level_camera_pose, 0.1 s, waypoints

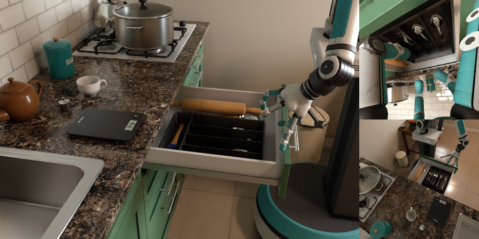R 282 603 987, -54 78 33, -83 -56 -1, 60, tips 0 -37 140, 109 -35 133, 22 31 140, -22 31 140, -112 -36 130. Camera 788, -1 52 85, 100 1 0
R571651497446578533417444499060t500500500i500500500m500500500r500500500l500500500

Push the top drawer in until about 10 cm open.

R586655487443576530419441497069t500496504i504499496m503503504r497503504l498499498
